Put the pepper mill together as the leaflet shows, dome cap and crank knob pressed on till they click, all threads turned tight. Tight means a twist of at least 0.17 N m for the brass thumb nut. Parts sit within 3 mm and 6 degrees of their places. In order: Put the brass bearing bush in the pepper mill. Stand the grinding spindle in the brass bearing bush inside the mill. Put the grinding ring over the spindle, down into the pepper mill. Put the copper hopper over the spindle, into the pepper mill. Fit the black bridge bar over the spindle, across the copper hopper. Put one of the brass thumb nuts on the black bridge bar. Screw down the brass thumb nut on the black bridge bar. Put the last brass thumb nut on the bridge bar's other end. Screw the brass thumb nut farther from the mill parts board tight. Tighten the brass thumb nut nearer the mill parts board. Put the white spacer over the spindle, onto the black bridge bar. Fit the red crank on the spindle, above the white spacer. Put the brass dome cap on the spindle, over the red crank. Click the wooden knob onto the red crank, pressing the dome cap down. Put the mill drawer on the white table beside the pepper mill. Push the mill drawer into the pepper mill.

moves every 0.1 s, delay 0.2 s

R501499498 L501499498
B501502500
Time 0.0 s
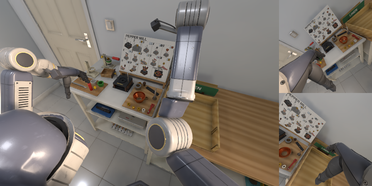C546 R542570361500600500546500589096t515488623i521606624m504606625r487607622l472604602e519573283 L428596352500600500454500411096t515512623i521394624m504394625r487393622l472396602e399602281 E527546

B502507500
B505513501
B507520502
L498501501 B510527502
B512533502
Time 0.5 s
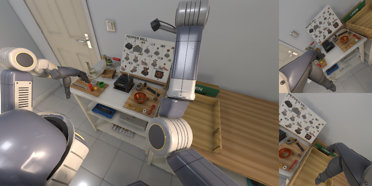C546 R542570361500600500546500589096t515488623i521606624m504606625r487607622l472604602e518573284 L427595352500600500454500411096t515512623i521394624m504394625r487393622l472396602e398602283 E527546

B514538503
B515542503
R500499498 B517547503
B518551504
B519554504
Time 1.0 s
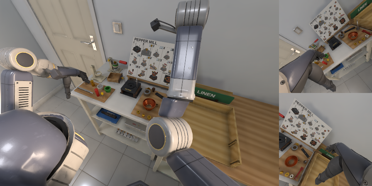C546 R542570361500600500546500589096t515488623i521606624m504606625r487607622l472604602e519573283 L428596352500600500454500411096t515512623i521394624m504394625r487393622l472396602e399602282 E527546

B520556504
B521558504
B521559504
B521559504
B521558504
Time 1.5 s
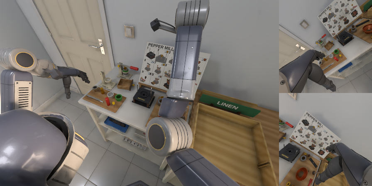C546 R542570361500600500546500589096t515488623i521606624m504606625r487607622l472604602e519573283 L428596352500600500454500411096t515512623i521394624m504394625r487393622l472396602e399602281 E527546

B521556504
B520554504
B519552504
B517549504
B516544503
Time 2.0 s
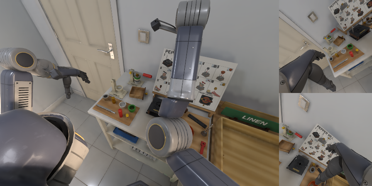C546 R542570360500600499546500589096t515488623i521606624m504606625r487607622l472604602e519573283 L428596351500600500454500411096t515512623i521394624m504394625r487393622l472396602e399602281 E527546

B514539503
B512534503
B510528502
B508522501
B506516501
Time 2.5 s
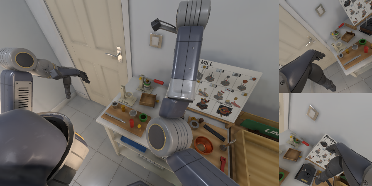C546 R542570360500600499546500589096t515488623i521606624m504606625r487607622l472604602e520573282 L428596351500600500454500411096t515512623i521394624m504394625r487393622l472396602e400602281 E527546

B504509501
hold
hold
hold
hold
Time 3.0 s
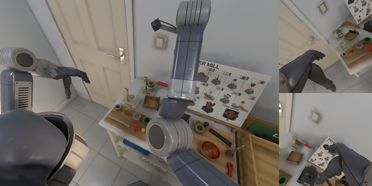C546 R542570360500600499546500589096t515488623i521606624m504606625r487607622l472604602e519573283 L428596351500600500454500411096t515512623i521394624m504394625r487393622l472396602e399602281 E527546

hold
hold
hold
hold
hold
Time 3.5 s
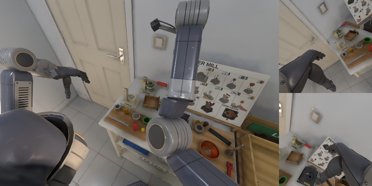C546 R542570361500600499546500589096t515488623i521606624m504606625r487607622l472604602e519573283 L428596352500600500454500411096t515512623i521394624m504394625r487393622l472396602e399602281 E527546

hold
R500500498 L500500499
R500505499e500505500 L500505499e500505501
R500512499e500512500 L500512498e500513501
R501519498e501519500 L501519498e500520500
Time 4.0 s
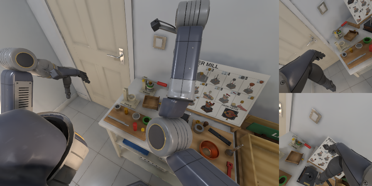C546 R542570361500600500546500589096t515488623i521606624m504606625r487607622l472604602e519573283 L428596352500600500454500411096t515512623i521394624m504394625r487393622l472396602e399602282 E527546

R501524498e500524500 L501524499e501523499
R501527498e500526499 L501526499e502525498
R500523498e500522500 L500522498e501522499
R500519498e500519500 L500519498e500520500
R501518498e501519501 L500518498e500520501
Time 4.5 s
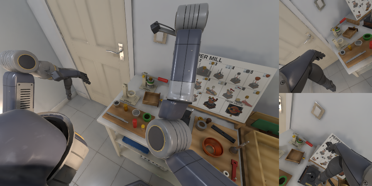C546 R542572361500600499546500589096t515488623i521606624m504606625r487607622l472604602e519574283 L428598351500600500454500411096t515512623i521394624m504394625r487393622l472396602e400603281 E527546

R501519499e501519501 L501519499e500520501
R501518499e501518501 L501518499e500519501
R501515498e500516501 L500515499e499517502
R500509498e500511502 L500509498e497512504
R500502498 L501502498e498505503
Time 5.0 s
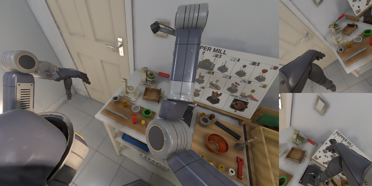C546 R542572361500600500546500589096t515488623i521606624m504606625r487607622l472604602e519574283 L428597352500600500454500411096t515512623i521394624m504394625r487393622l472396602e400603281 E527546

hold
R501499498
hold
hold
E493501
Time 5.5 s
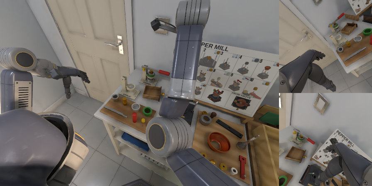C546 R542570361500600500546500589096t515488623i521606624m504606625r487607622l472604602e519573283 L428595352500600500454500411096t515512623i521394624m504394625r487393622l472396602e399602282 E527546

E470503
E439505
E414507
E408508
E425507
hold
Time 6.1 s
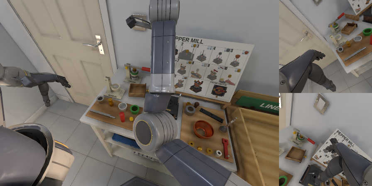C547 R507570367500600500521500598096t515488623i521606624m504606625r487607622l472604602e505572287 L399595329500600500479500402096t515512623i521394624m504394625r487393622l472396602e389601254 E512548

hold
hold
hold
hold
hold
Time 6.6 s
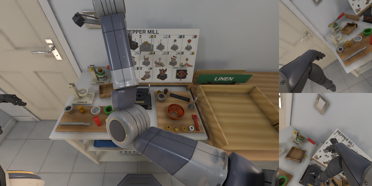C548 R479569366500600500501500600096t515488623i521606624m504606625r487607622l472604602e493572287 L381595307500600500499500400096t515512623i521394624m504394625r487393622l472396602e387601231 E500549

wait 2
Ri498500500m500487500r500495501
Ri496500500m500461491r500472499l501485506
Ri495500500m501444468r501440477l505454502
Rm502456454r502443452l507438477
Ri498500500m502479462r506470449l506455454
Rm501495481r502494471l504484459
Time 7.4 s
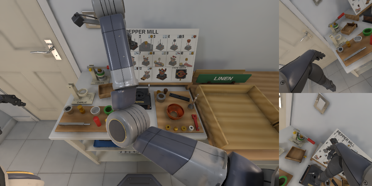C548 R479569366500600500501500600073t515488623i516604624m505548594r489546597l474555602e493572287 L381595307500600500499500400096t515512623i521394624m504394625r487393622l472396602e387601231 E500549

Rr500500490
Rm500500498r500500497l501500495
Rl501501498
R503498500501500500500
R506495503502500501500
R510491507504500502500e506501508
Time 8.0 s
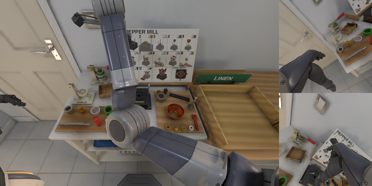C548 R479569366500600500501500600072t515488623i515606624m506544574r490540567l479539560e493572287 L381595307500600500499500400096t515512623i521394624m504394625r487393622l472396602e387601231 E500549

R514487510506499502500e510502513
R519483513507499502500e514503516
R522480514509499503500e516504517
R525476515511498503500e519504519
R527472514513497502500e523505521
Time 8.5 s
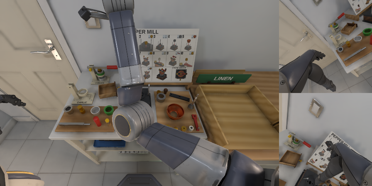C548 R485563373497599510500490600072t515488623i515606624m506544574r490540567l479539560e499574294 L381595307500600500499500400096t515512623i521394624m504394625r487393622l472396602e387601231 E500549

R528469513515496501500e527506522
R529467511516495500500e530506522
R529466508517493498500e535505523
R528466503518492496500e540507522
R525468498518491493500e542508519
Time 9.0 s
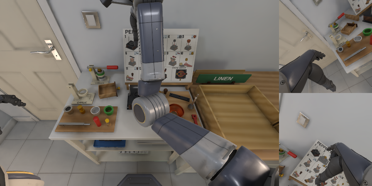C549 R500546381494593536493464593072t515488623i515606624m506544574r490540567l479539560e515577305 L381595307500600500499500400096t515512623i521394624m504394625r487393622l472396602e387601231 E500549

R520472493518489491500e546508517
R514478488518487488500e551509514
R510486484516486486500e553509510
R511495483512487488500e555507506
R517501485508489491500e556503503
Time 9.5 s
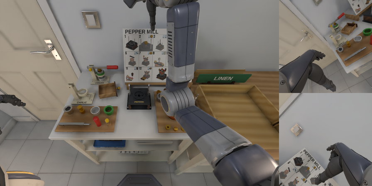C549 R510531379499576565466439572072t515488623i515606624m506544574r490540567l479539560e541581314 L381595306500600500499500400096t515512623i521394624m504394625r487393622l472396602e387601231 E500549

R523505487504492493500e556501499
R527509489502495496500e555500494
R529511490501498498500e555499489
R529516489499499498500e555499484
R528520488497499498500e554499479
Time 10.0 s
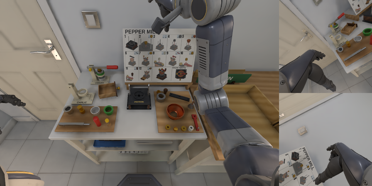C549 R521533373500569573447438558072t515488623i515606624m506544574r490540567l479539560e572582312 L381595307500600500499500400096t515512623i521394624m504394625r487393622l472396602e387601231 E500549

R527525486495500499500e551499475
R526528485493500499500e547499472
R525531483491500500500e542499470
R524533482490500501500e539499467
R523534480490500501500e535498465
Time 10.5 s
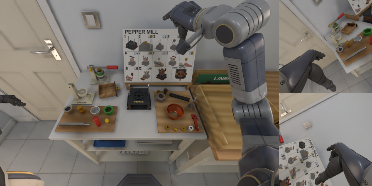C548 R535547366502574567445445563072t515488623i515606624m506544574r490540567l479539560e599582297 L381595307500600500499500400096t515512623i521394624m504394625r487393622l472396602e387601231 E500549

R522534479489501502500e531498464
R520533477488502503500e526497465
R518531477488502503500e524497465
R515530477488502504500e519498467
R513527477489502505500e516498468
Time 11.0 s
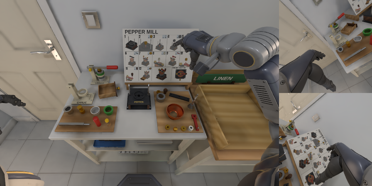C548 R547567354500587550448457574072t515488623i515606624m506544574r490540567l479539560e615581277 L381595307500600500499500400096t515512623i521394624m504394625r487393622l472396602e387601231 E500549

R511524478490502505500e513498470
R510521479490502504500e511498473
R508518481491502504500e508499477
R506515483493502504500e506499479
R505512486494502504500e504499483
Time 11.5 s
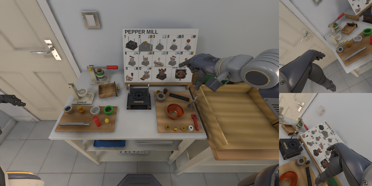C548 R553581342493594532455468583072t515488623i515606624m506544574r490540567l479539560e622581261 L381595307500600500499500400096t515512623i521394624m504394625r487393622l472396602e387601231 E500549

R504509489495502503500e503499487
R502506491497501502500e502499491
R501503495
R501501498499500500500
hold
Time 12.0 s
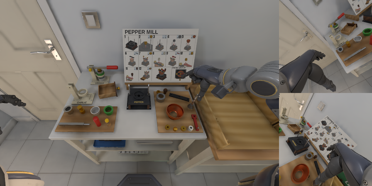C548 R554586335489596524459473587072t515488623i515606624m506544574r490540567l479539560e623580254 L381595307500600500499500400096t515512623i521394624m504394625r487393622l472396602e386601231 E500549

hold
hold
hold
R500499498
hold
R501499498
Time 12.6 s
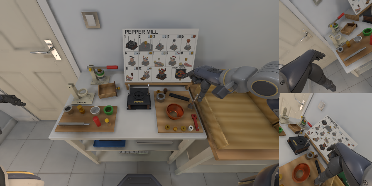C548 R554586335489597524459474587072t515488623i515606624m506544574r490540567l479539560e624580255 L381595307500600500499500400096t515512623i521394624m504394625r487393622l472396602e386601231 E500549

hold
hold
hold
R498498498499498500500t500507502i500493502
R496499495498496499500t500512502i500489502
R492510489496494498500t500511501i500488501
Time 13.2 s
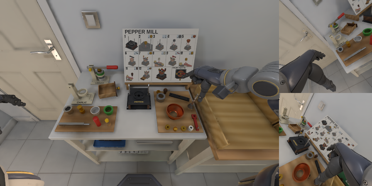C548 R554586335489597523459474587071t515488623i515605624m506544574r490540567l479539560e624580255 L381595307500600500499500400096t515512623i521394624m504394625r487393622l472396602e386601231 E500549

R487523483495493497500t500510500i500489500
R484532480495492497500t500508499i500490499e497511496
R484536479495492497500t500510500i500489500e496513494
R484538479495492497500t500511500i500488500e495515494
R484539480495492497500t500511500i500489500e495516494
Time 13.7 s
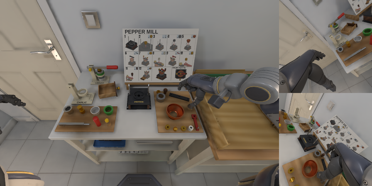C548 R548597327491599514447483583044t515505625i515586625m506544574r490540567l479539560e622584253 L381595307500600500499500400096t515512623i521394624m504394625r487393622l472396602e386601231 E500549

R485540481495492497500t500510500i500495500e494516495
R486540482496493497500t500501500i500496500e493515495
R487537484496493497500t501513497i502483496m500500498r500500498l500500498
R489533486496493497500t500500499i500498500m500500499r500500499l500499500
R493526491498495497500t501516497i501487497m500500499r500500498l500500499
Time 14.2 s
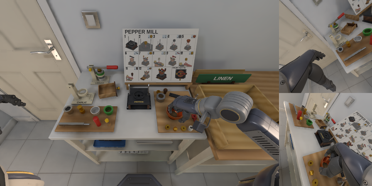C548 R539619317495600504435494575025t515518625i516573625m506543574r490540566l479539560e619592251 L381595307500600500499500400096t515512623i521394624m504394625r487393622l472396602e387601231 E500549

R497517495499497498500t499497501i498508501m500500501r500500501l500500501
R500508498i499507501
hold
hold
hold
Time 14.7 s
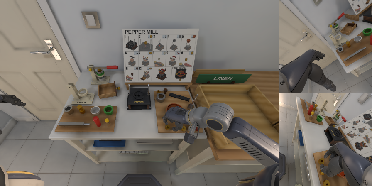C548 R537630313499600500429499571020t515522624i515571625m506543574r491540566l479539560e618595250 L381595307500600500499500400096t515512623i521394624m504394625r487393622l472396602e387601231 E500549

R498508503
R497516506
R498516505
R499513501
R500507499500500500500
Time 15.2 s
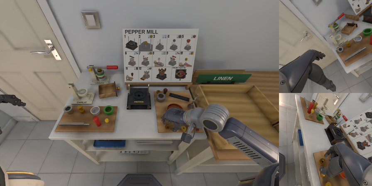C548 R536635315499600500429499571022t515521624i515572625m506543574r491540566l479539560e616597251 L381595307500600500499500400096t515512623i521394624m504394625r487393622l472396602e387601231 E500549

R501502499
hold
hold
Rt500505500i499496500
hold
Rt500505500i500495500
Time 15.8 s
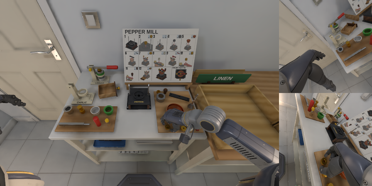C548 R536637315499600500429499571021t515522624i515572625m506543574r491540566l479539560e616598250 L381595307500600500499500400096t515512623i521394624m504394625r487393622l472396602e387601231 E500549

Rt500504500i500495500
Rt500504500i500495500
Rt500504500i500495500
Rt500504500i501495500
Rt500501499i500497499
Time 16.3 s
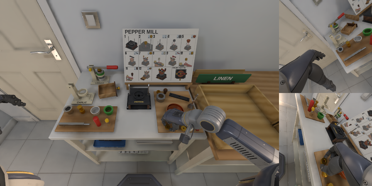C548 R536637315499600500429499571011t515529624i515565626m506543574r491540566l479539560e616598250 L381595307500600500499500400096t515512623i521394624m504394625r487393622l472396602e387601232 E500549

Rt501507498i501492497m500500499r500500498l500500498
Rt501513496i502488496m500500497r500500497
R500495499t501514496i502487496l501500497
R500488499m500500497r500500497
R498480503m500500497r499500497l501501497
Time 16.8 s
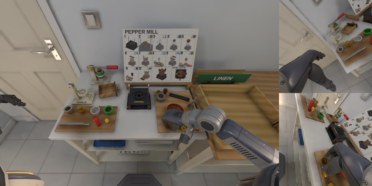C548 R536636315499600500429499571009t515529624i516563625m506544572r491540564l479539558e616598250 L381595307500600500499500400096t515512623i521394624m504394625r487393622l472396602e387601231 E500549

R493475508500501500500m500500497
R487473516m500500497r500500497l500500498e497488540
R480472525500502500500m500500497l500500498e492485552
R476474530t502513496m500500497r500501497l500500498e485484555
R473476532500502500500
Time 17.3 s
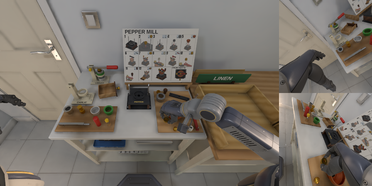C548 R530623323499600500431499572009t515530624i515563625m507544567r490540559l479540554e615592268 L381595307500600500499500400096t515512623i521394624m504394625r487393622l472396602e386601232 E500549

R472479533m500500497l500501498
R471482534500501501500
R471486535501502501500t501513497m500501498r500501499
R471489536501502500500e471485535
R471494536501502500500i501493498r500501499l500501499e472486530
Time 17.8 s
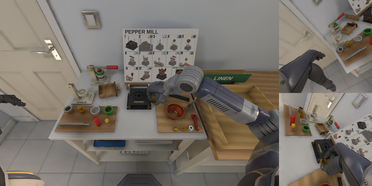C548 R515612342499600499433500574000t516536622i516556623m507544563r490541557l478541552e602584293 L381595307500600500499500400096t515512623i521394624m504394625r487393622l472396602e387601231 E500549

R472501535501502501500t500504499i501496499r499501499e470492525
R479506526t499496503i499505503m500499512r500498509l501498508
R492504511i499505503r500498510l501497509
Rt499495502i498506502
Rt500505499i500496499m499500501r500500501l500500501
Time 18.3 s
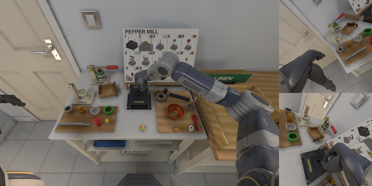C549 R502612357498600500435499576000t515537624i516556625m507543572r490540564l479539557e589580305 L381595306500600500499500400096t515512623i521394624m504394625r487393622l472396602e387601231 E500549

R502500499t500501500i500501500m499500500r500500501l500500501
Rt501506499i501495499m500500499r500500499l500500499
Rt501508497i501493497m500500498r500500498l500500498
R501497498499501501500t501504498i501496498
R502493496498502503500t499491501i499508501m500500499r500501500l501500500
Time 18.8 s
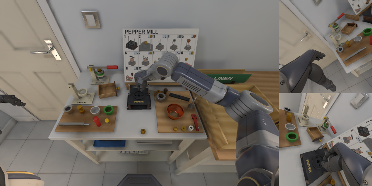C549 R502612358498600500435499576000t516541623i517553624m506543573r490540565l479539558e590580305 L381595307500600500499500400096t515512623i521394624m504394625r487393622l472396602e387601231 E500549

R503493489496503506500t499482502i498517502m500500502r500500502l500500502
R504496480493505508500t499481502i498518502l500500502
R506500472492507510500
R507503466492507511500t500494500e517521478
R507507461491507512500e518524473
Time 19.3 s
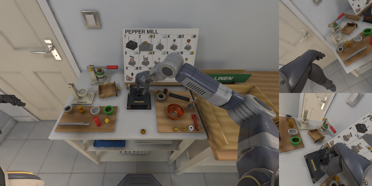C549 R503610349486599491441499581020t515523625i515571626m506544574r490540566l479539559e594585300 L381595306500600500499500400096t515512623i521394624m504394625r487393622l472396602e387601231 E500549

R506510459491507512500e516529468
R506513459492507512500e513534461
R507515459492507513500e511536453
R507518459493507513500e508537445
R507520461493507513500e502536437
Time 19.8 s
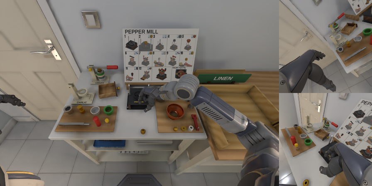C548 R505616327461590481453499589022t515521625i515573626m506544574r490540566l479539560e602602280 L381595307500600500499500400096t515512623i521394624m504394625r487393622l472396602e387601231 E500549

R506522466493506512500e497531435
R505524473495506511500e494523437
R503522482496505509500
R502517492497503505500
R502511497499501502500
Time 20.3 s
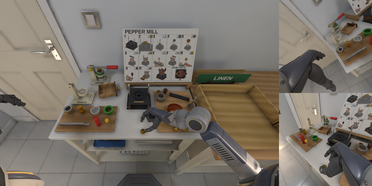C548 R506627311439576478465499594022t515521625i515573626m506544574r490540566l479539560e600617247 L381594307500600500499500400096t515512623i521394624m504394625r487393622l472396602e386601232 E500549

hold
R501501499
hold
hold
R500506502
R499514505
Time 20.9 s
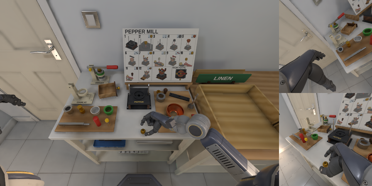C548 R507630310438575478466499594022t515521625i515573626m506544574r490540566l479539560e600617244 L381595307500600500499500400096t515512623i521394624m504394625r487393622l472396602e386601232 E500549

R498518504
R499517502
R501515500500500500500
R501513499
R501508499
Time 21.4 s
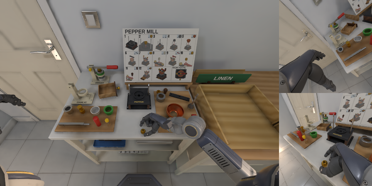C548 R506638312438575478465499594022t515521625i515573626m506544574r490540566l479539560e599618243 L381595307500600500499500400096t515512623i521394624m504394625r487393622l472396602e387601232 E500549

R501503499
hold
hold
Rt498506500i500494500
hold
Ri500493500
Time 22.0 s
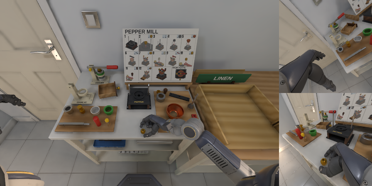C548 R506641313438575478465499594022t517521625i515572626m506544574r490540566l479539560e599617243 L381595307500600500499500400096t515512623i521394624m504394625r487393622l472396602e386601232 E500549

Rt498506499i500493499
Rt498506499i500492499
Ri500493500
Rt498504500i500495500
Rt499503499i500495498
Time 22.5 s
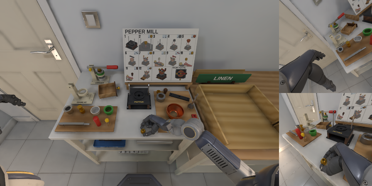C548 R506641313438575478466499594011t517528624i516564626m506543574r490540566l479539560e599618243 L381595307500600500499500400096t515512623i521394624m504394625r487393622l472396602e387601232 E500549

Rt500509497i501491496m500500497r500501498l500501498
Rt500514496i502486495r500500497l501500497
R500500499i502487496m500500497r500500497l501501497
R500493499m500500497r500500497l501501497
R500487499500500499500m500500497r500500497
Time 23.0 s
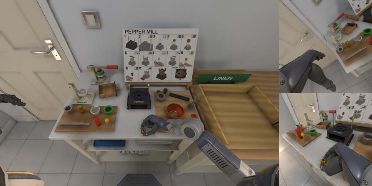C548 R506641313438575478465499594009t517529624i516562625m506544571r490540563l479539557e599618243 L381595307500600500499500400096t515512623i521394624m504394625r487393622l472396602e386601232 E500549

R500488499502500496500t501510497i501490497m500500497r500500497l500500498
R499493499503500491500t501506499i501494499m500500497r500500497l500500498
R497495500504501487500t501505499i501495499m500500497l500500498
R496494502506501485500m500500497r500501498l500501498
R496494503506501484500l500501499
